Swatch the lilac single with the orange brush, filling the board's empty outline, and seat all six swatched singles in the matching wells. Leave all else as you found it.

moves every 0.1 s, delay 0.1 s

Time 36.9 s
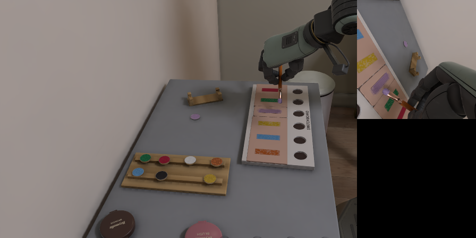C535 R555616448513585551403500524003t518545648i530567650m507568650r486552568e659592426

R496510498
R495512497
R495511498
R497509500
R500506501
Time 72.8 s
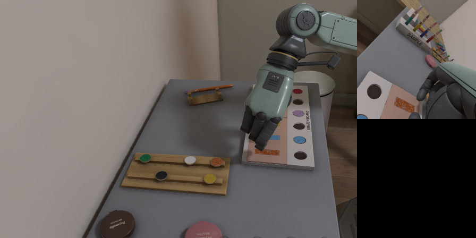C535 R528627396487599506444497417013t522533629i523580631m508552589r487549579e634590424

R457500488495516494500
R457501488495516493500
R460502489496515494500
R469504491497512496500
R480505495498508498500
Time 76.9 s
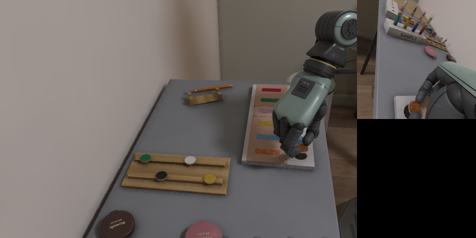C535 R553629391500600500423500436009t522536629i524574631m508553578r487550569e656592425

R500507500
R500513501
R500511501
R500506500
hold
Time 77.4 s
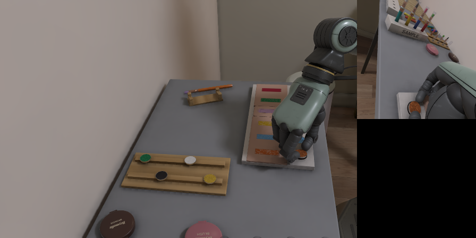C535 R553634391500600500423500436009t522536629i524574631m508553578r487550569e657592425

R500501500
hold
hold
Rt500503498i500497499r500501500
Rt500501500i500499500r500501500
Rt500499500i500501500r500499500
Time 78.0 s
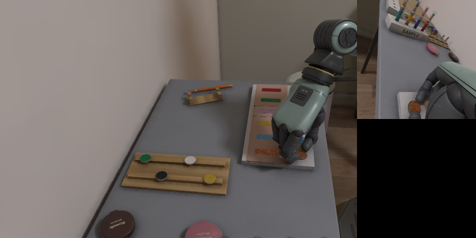C535 R553634391500600500423500436009t522536629i524574631m508553578r487551569e657592425

Rr500499500
Rt500498500i500502500
Rt500497500i499504500m500499505r500499504
Rt500499500m500500507r500499507
Rm500500507r500499507
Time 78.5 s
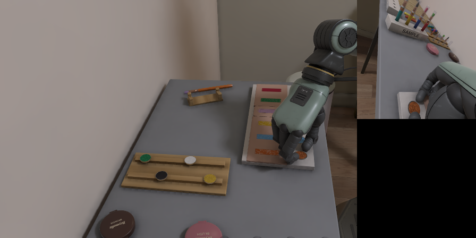C535 R553634391500600500423500436013t522533629i523578631m508552582r487549573e657592425

R500499500i500501500m500500506r500500506
R500494500m500500505
R497488499
R486484496r500500501
R475484492
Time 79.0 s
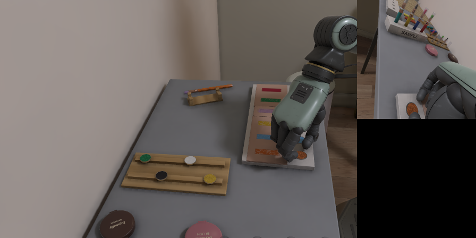C535 R550629391500600500423500436013t522533629i523579631m508552589r487549579e653592425

R463489489
R455496488
R452499487
R452499486
R453499486
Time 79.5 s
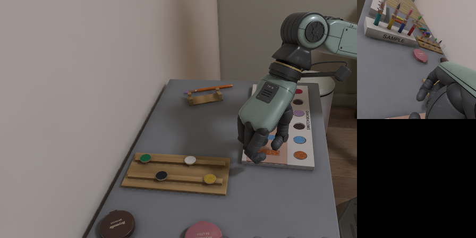C535 R529627385501600500423501436013t522533629i523579631m508552589r487549579e629589421

R453500486
R455501487
R460502489
R471504492
R482505495
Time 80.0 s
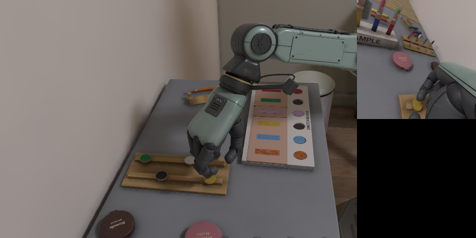C535 R505627378501600500423501436013t522533629i523579631m508552589r487549579e607581417

R492503498
R498501499
hold
hold
R500506501
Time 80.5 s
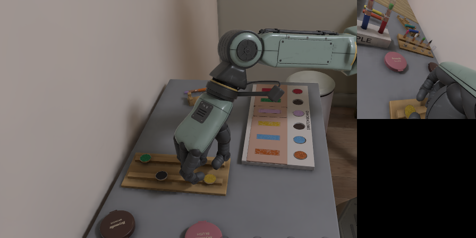C535 R502629377500600500423500436013t522533629i523579631m508552589r487549579e606580416

R500512501
R501511500
R500507500
hold
hold
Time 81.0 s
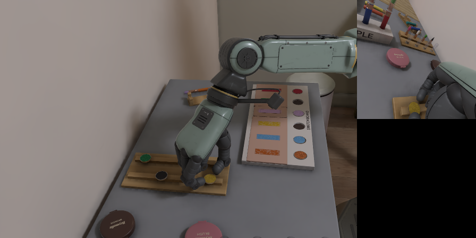C535 R502633377500600500423500436013t522533629i523579631m508552589r487549579e606581416

R500500500
hold
Rt500502500i500498500
Rt500505500i501495500
hold
Ri501495500
Rt500498499i500499499
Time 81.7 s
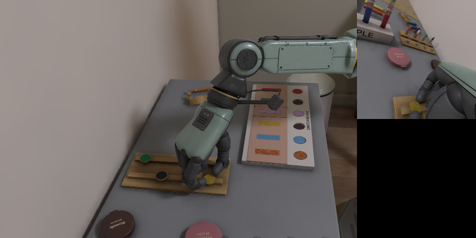C535 R502633377500600500423500436008t522537629i524576631m508552589r487549579e606581416

Rt500501498i500497498m500500498r500500498
R500499500i500497498m500499496r500500496
R500495500t500503499
R502491501t501504499i501497499m500500496r500500496
R510488507m500500496r500500497
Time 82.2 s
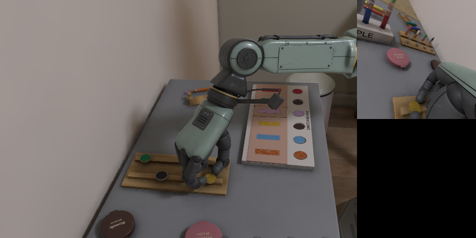C535 R502632377500600500423500436008t522536629i524574630m508552586r487549576e607581416

R520488515m500500496r500500497
R532492523i500496499m500500496r500501497
R540496529
R545500532m500501497r500501498
R545501532
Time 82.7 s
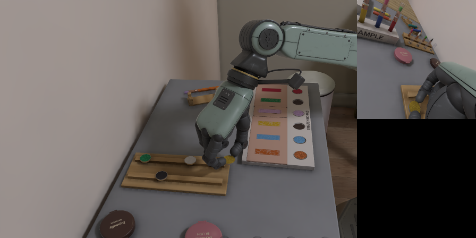C535 R517627388499600500423499436008t523536629i524574631m508552580r487550571e624588422

R545501533t500504498m500501498r500501498
R545501533
R545501532
R545501532
R544502532
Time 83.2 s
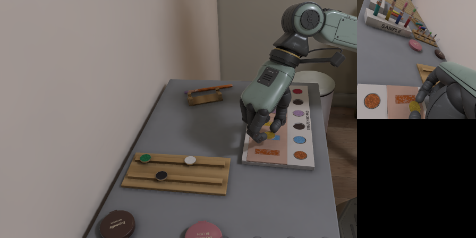C535 R542627406499600499423499436009t523536629i524574631m508553578r487551569e648592425

R540503529
R530505521
R519507513
R509505507
hold
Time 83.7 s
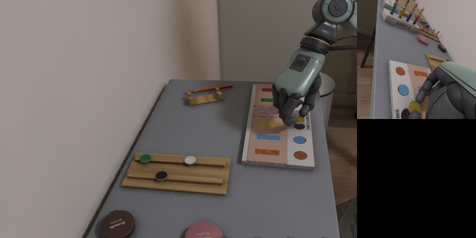C535 R559629418500600499423499436009t523536629i524574631m508553578r487551569e661592423

hold
hold
R500507500
R500513501
R500511501
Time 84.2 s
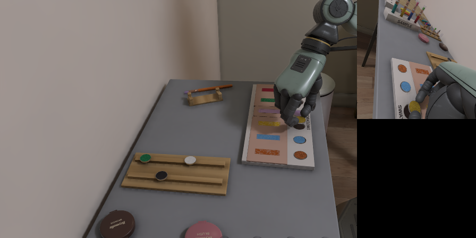C535 R559632418500600500423500436009t523536629i524574631m508553578r487551569e662592423

R500506501
R500503500
hold
hold
Rt500503499i501497498
Rt500501500i500499500
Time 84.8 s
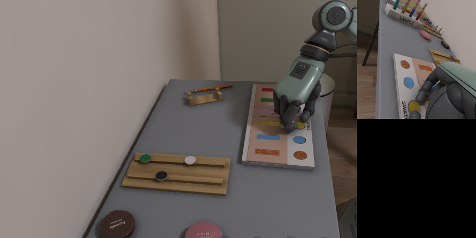C535 R559634418500600500423500436009t523536629i524574631m508553578r487551569e662592423

Rt500499500i500501500
hold
Rt500498500i500502500
Rt500497500i499505500m500499504r500499504
Rt500498500m500499505r500499505
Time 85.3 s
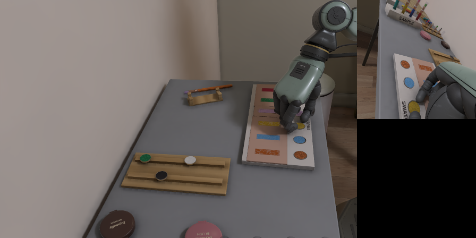C535 R559634418500600500423500436011t523535629i524576631m508553578r487551569e662592423

Rr500499504
R500499500
R499493500
R496486499501500501500m500500503r500499502
R484482496502499502500m500500505r500499504
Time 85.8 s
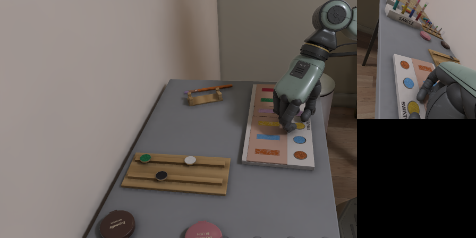C535 R559632418500600500423500436014t523533629i523580631m508552583r487549574e661592423

R470482492503499503500i500499500m500500505r500499505
R457489490504498503500m500500504
R450497488504498504500r500500502
R447500487503498504500
R448500488503498504500
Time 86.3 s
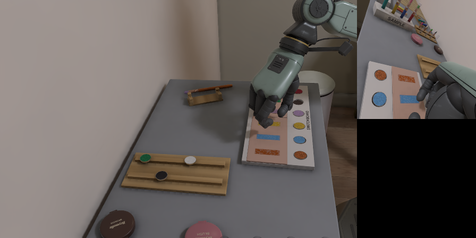C535 R535626413494600507425500434013t523533629i523579631m508552589r487548579e641591426

R448499488504498505500
R447500487504498505500
R448500488504498505500
R448500488503498505500
R447500488503498505500
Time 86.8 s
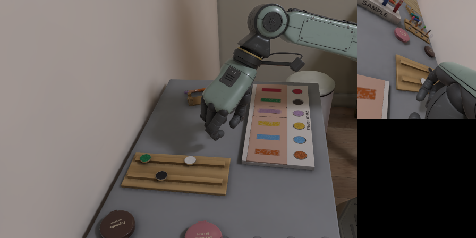C535 R509626407487598514428500431013t523533629i523579631m508552589r487548579e616585424

R448500488504498505500
R448500487504497505500
R448501488504497505500
R452501489503498505500
R458502490503499504500
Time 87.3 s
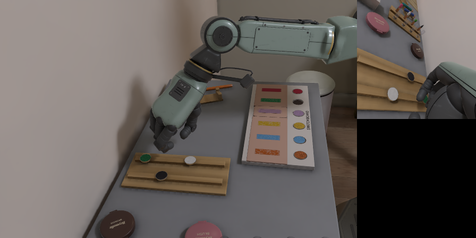C535 R477626400479596520431500427013t523533629i523579631m508552589r487548579e592572420

R467504493503499504500
R477505496
R488505498500499502500
hold
R500501501500500501500
